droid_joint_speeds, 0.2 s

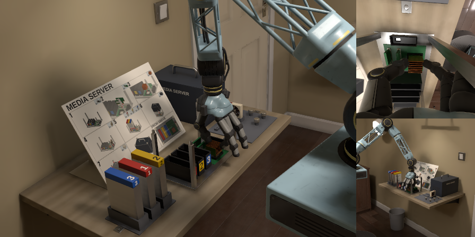R joints -11 49 -31 113 46 35 118, 635 -135 62, -3 3 -100, -98 -17 3, 32, tips 0 -28 175, 30 95 176, 0 27 177, -30 95 176. Torso joints 570. Base. Camera -202 776 796, 66 -59 -46, -70 -71 -8

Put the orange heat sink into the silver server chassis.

[0.03, 0.04, 0.03, -0.03, 0.02, 0.02, -0.01, 0.88, 0.000, 0.000, 0.000, 0.000, 0.000, 0.000, 0.000, 0.000, 0.000, 0.000, 0.000, 0.000, 0.000, 0.000, 0.000, 0.00]
